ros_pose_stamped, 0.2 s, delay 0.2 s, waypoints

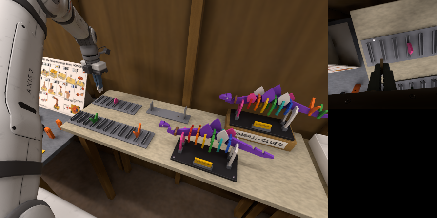R 620 366 99, 0 0 -100, -10 -100 0, 4. Base. Camera 109 -178 471, 74 29 -61, 37 -93 1
pose: {position: {x: 0.6203, y: 0.3657, z: 0.0990}, orientation: {x: -0.999, y: 0.048, z: 0.000, w: 0.001}}
gripper: {position: 0.0037}
base: {forward: 0.0000, left: 0.0000, turn_left: 0.000}

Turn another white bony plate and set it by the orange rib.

pose: {position: {x: 0.5941, y: 0.2692, z: 0.1190}, orientation: {x: -0.984, y: 0.179, z: 0.002, w: -0.001}}
gripper: {position: 0.0000}
base: {forward: 0.0001, left: 0.0000, turn_left: 0.000}
